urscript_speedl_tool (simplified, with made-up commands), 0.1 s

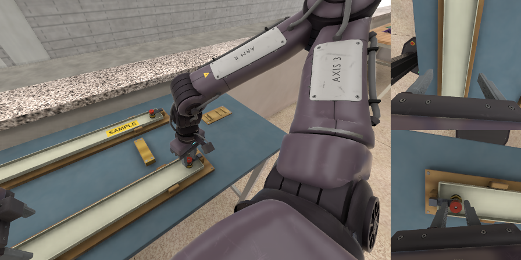R -23 471 326, 0 100 0, -69 0 -73, 32. L -379 411 85, 0 100 0, -56 0 83, 92. Base. Camera 524, 0 70 71, 100 0 0

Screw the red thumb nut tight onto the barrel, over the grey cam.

right: speedl(in_tool([0.000, 0.000, 0.000, -0.03, -0.02, -2.12]), a=5)
right: rq_move(180)
left: speedl(in_tool([0.000, 0.000, 0.000, 0.00, 0.00, 0.00]), a=5)
left: rq_move(42)
set_base([0.000, 0.000, 0.00])
